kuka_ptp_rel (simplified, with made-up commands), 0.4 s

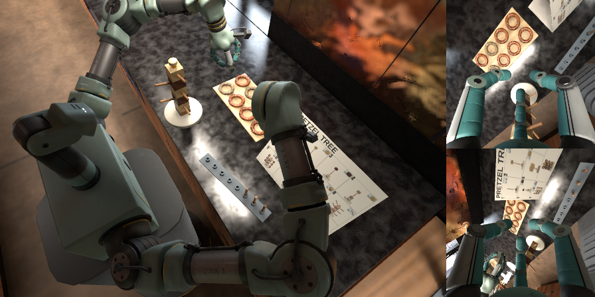R joints 124 36 -87 101 -108 101 48, 519 -112 1331, 43 23 -87, -90 23 -38, 33, tips 0 -25 146, 21 12 147, -21 13 147. L joints 123 38 -103 82 -101 103 -97, 578 222 1269, 23 -15 -96, -31 -95 7, 37, tips 0 26 147, 24 -14 146, -22 -13 147. Torso joints 447. Base. Camera 174 -362 1888, 27 42 -87, 84 -54 1

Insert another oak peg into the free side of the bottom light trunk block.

L: PTP_REL {A1 -5.65, A2 -2.22, A3 4.72, A4 14.10, A5 -4.20, A6 -6.96, A7 35.00}
L: GRIP(15.4)
L: SET_thumb({thumb_x 0.0, thumb_y -6.5, thumb_z -2.0})
L: SET_index({index_x -6.7, index_y 4.0, index_z -2.5})
L: SET_middle({middle_x 7.9, middle_y 4.4, middle_z -3.4})
